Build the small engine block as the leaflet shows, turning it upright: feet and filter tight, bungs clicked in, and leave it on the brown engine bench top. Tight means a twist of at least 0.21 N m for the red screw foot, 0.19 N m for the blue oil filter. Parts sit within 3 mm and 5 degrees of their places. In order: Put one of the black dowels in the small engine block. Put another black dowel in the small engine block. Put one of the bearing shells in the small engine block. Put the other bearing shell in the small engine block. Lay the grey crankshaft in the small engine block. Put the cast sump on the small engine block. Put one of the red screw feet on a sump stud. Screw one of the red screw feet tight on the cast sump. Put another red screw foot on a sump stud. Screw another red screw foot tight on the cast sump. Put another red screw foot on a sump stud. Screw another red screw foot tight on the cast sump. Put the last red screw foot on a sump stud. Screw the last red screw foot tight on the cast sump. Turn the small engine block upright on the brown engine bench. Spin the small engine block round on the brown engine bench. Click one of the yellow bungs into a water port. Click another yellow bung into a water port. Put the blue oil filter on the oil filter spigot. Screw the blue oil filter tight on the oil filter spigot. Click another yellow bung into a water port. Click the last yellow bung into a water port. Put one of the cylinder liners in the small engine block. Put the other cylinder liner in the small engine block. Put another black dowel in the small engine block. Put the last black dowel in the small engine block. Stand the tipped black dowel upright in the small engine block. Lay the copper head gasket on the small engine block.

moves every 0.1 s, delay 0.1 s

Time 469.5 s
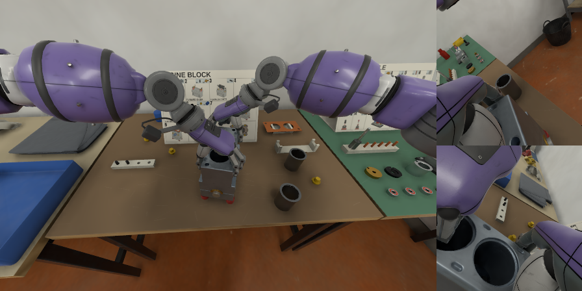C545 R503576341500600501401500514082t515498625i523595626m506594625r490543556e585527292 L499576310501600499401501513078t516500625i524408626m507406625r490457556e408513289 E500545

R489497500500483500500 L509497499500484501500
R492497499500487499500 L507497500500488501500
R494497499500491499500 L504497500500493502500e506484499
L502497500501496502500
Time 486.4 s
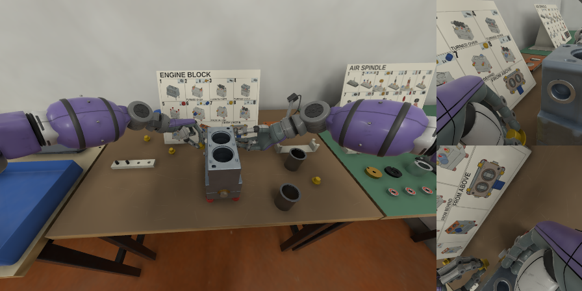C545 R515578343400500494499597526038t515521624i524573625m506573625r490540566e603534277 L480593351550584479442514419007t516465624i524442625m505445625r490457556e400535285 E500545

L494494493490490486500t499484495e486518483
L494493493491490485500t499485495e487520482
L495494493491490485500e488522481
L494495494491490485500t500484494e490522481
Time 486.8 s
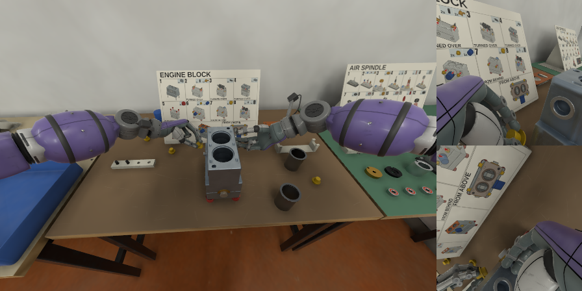C545 R515578343400500494499597526038t515521624i524573625m506573625r490540566e603534277 L478590348569568478458514410007t515465624i524442625m505445625r490457556e394543278 E500545

L495494493491491485500t500485495e491521481
L495494492491491485500e492521480
L495495492491490486500e493521479
L495494493491490485500e494521478
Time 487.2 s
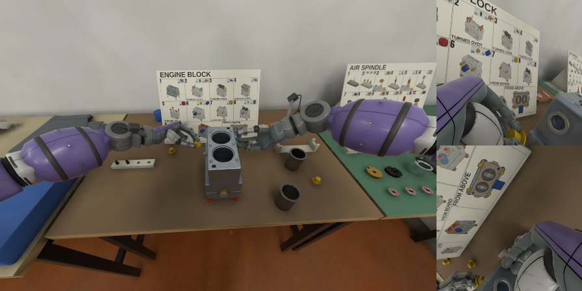C545 R515578343400500494499597526038t515521624i524573625m506573625r490540566e603534277 L476586346585549481473508404007t515465624i524442625m505445625r490457556e390551270 E500545

L495494493491490485500e495520479
L496495492491490485500t500483494i499508497m500510495e497520479
L497495492491491486500t499486496i499506498m500509496e498519478
L497495492491491486500e499519479
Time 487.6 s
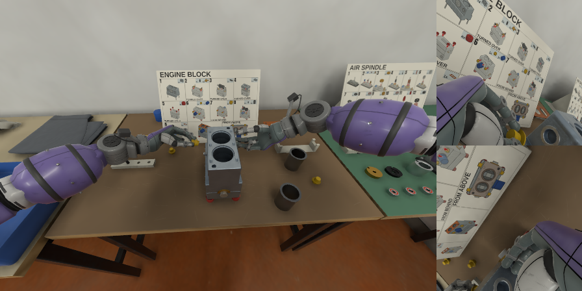C545 R515578343400500494499597526038t515521624i524573625m506573625r490540566e603534277 L475583342597524490491498400007t515465624i524442625m505445625r490457556e388562259 E500545

L499494492491490485500e500518480
L504494493492490486500t500484494m500509495e502516483
L509495494493492488500t500485495e504514488
L514497496495495492500e505509498
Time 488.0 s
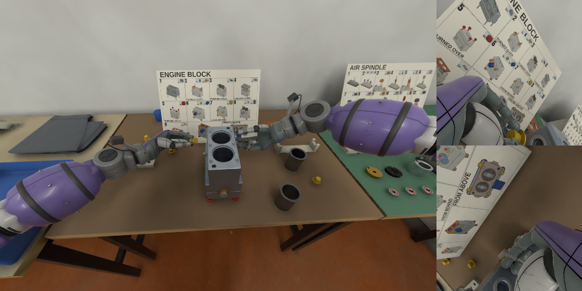C545 R515578343400500494499597526038t515521624i524573625m506573625r490540566e603534277 L475580340600506501502487401007t515466625i524442625m505445625r490457556e388567253 E500545

L516499499e505503506
L511499501500500499500e503500506
hold
hold
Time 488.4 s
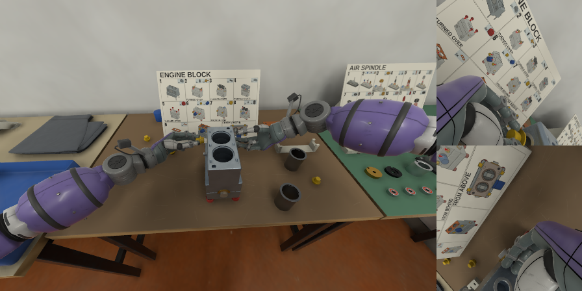C545 R515578343400500494499597526038t515521624i524573625m506573625r490540566e603534277 L480579339600499505505483402007t515465624i524442625m506445625r490457556e389569253 E500545

hold
R499500500 L504500501500502499500
R498500499 L508500501501503497500
L509500501
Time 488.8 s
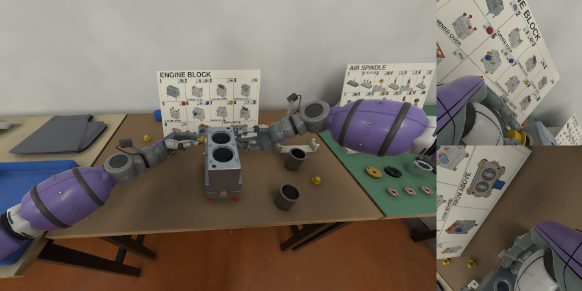C545 R515578342400500494499597526038t515521624i524573625m506573625r490540566e603534278 L482578339600497503502483401007t515465624i524442625m506445625r490457556e391571254 E500545

R498499500 L508500501
R496499500 L508499501
R495500499 L510500500t500483494i499507497m500510495
R495501499 L512500500t500481493i498508497m500511494
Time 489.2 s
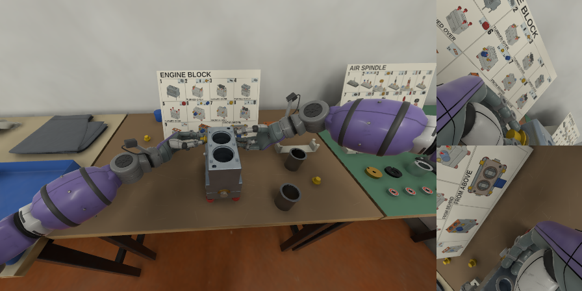C545 R514578343400501494499597526037t515521624i524573625m506571624r490540566e603534278 L484579340600496503502483401007t515466624i524443625m506445625r490457556e393572255 E500545

R494501499m500503501 L513500500t500479492i498508497m499512494
R493501499m500504502 L514499499t503477491i498509497m499510495
R492501499m500505502 L516499499
R492501499m500506502 Lm500509496
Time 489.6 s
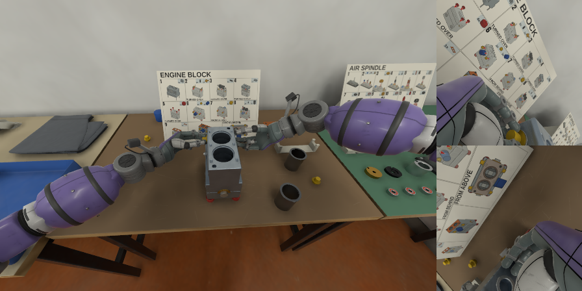C545 R514578343400501495500596526036t515520624i524573625m506570624r490540566e603534278 L485578341600497504503483401007t515467624i524444624m506446624r490457556e393571256 E500545

L512500499
R495501499m500507503 L508500499
R498501499m500508503 L504500498
R499501499m500509503 L503500499
hold
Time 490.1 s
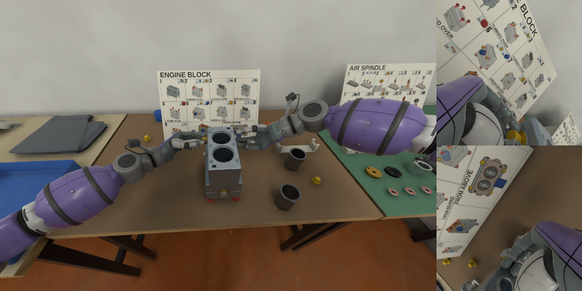C545 R514578343400501494499597526037t515520624i524573625m506571625r490540566e603534278 L485578340600496503503483401007t515467624i524444625m506446624r490457556e393572256 E500545

Rm500509502
L504500499
Lt502482494i498507497m500507496
Rm500509501 Lt500494498i499502499m500503499
Lt500501500i500499500m500499500
Rm500510501 Lt500502500i500499500m500499500
Lt500502500i500498500m500498500
Lt500502500i500497500m500497500
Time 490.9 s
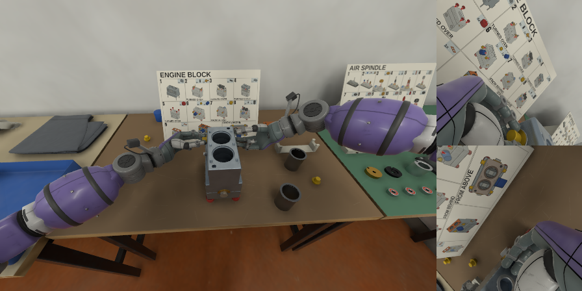C545 R514577343400501494499596526037t515520624i524573625m506572625r490540566e603534278 L485578340600496503502483401010t515469624i524443624m506444624r490457556e393572256 E500545

Lt500505500i500493501m500491501r500501502
Rm500510502 Lt500510500i501485501m500483501r500501505
Lt500508500i501481501m500480501r500501505
Li500480501m500481501r500501505
Rm500510501 Li499495501m500494501r500501505
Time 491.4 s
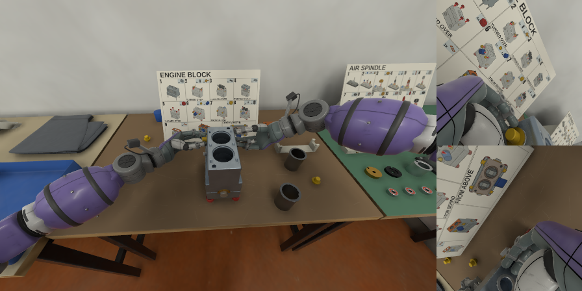C545 R514577343400501494499596526038t515520624i524573625m506573625r490540566e603534278 L486578340600496503502483401032t515477624i524431625m506430625r490458560e393572256 E500545

Li499503500m500499501r500501505
L499500501m500504500r500501503
R502503499 L495500500m500504500r500501502
R506503500m500510502 L490500500m500503500
